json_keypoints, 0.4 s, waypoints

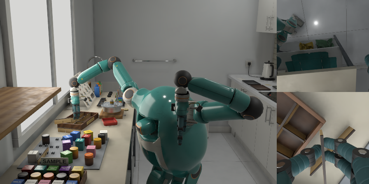R 258 -616 100, 3 6 -100, 20 98 7, 0, tips 0 -8 144, 12 7 146, -12 7 146. L 267 359 272, -1 0 -100, 76 65 0, 126, tips 0 75 145, 12 -74 147, -12 -74 147. Base. Camera 1132 1156 722, -61 -76 -23, -78 62 0
{"right": {"points": [254.0, -624.1, 219.2, 255.8, -626.2, 98.9, 259.8, -606.7, 100.2], "thumb": [0.0, -8.2, 144.4], "index": [11.5, 6.7, 146.3], "middle": [-11.5, 7.0, 146.1]}, "left": {"points": [267.9, 359.4, 392.0, 322.6, 407.1, 271.6, 211.8, 311.8, 272.3], "thumb": [0.0, 75.1, 145.4], "index": [11.5, -74.0, 146.6], "middle": [-11.5, -74.0, 146.6]}, "base": [0.0, 0.0, 0.000]}

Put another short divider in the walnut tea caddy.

{"right": {"points": [160.3, -686.5, 216.6, 162.1, -691.0, 96.3, 176.6, -677.3, 97.7], "thumb": [0.0, 12.4, 132.4], "index": [11.5, -9.4, 138.1], "middle": [-11.5, -9.9, 138.1]}, "left": {"points": [267.7, 359.5, 392.5, 322.4, 407.2, 272.3, 211.7, 312.0, 272.8]}}
